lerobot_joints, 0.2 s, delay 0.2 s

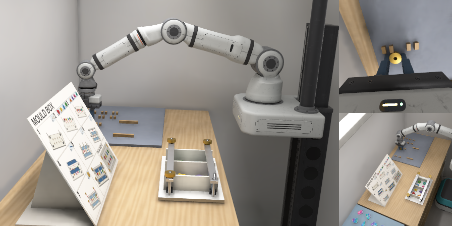R joints -6 69 53 0 59 -81, 779 73 24, 0 0 -100, -100 4 0, 27. Torso joints 586. Base. Camera 431 1721 537, 1 -96 -27, -100 -2 4
{"j1.pos": -5.8, "j2.pos": 68.5, "j3.pos": 52.8, "j4.pos": -0.3, "j5.pos": 58.6, "j6.pos": -81.5, "grip.pos": 25, "t1.pos": 586.1, "forward.pos": 0.0, "left.pos": 0.0, "turn_left.pos": 0.0}

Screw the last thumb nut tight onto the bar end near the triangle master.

{"j1.pos": -5.9, "j2.pos": 66.8, "j3.pos": 53.5, "j4.pos": -0.3, "j5.pos": 59.6, "j6.pos": -81.4, "grip.pos": 0, "t1.pos": 586.2, "forward.pos": 0.2, "left.pos": 0.0, "turn_left.pos": 0.0}
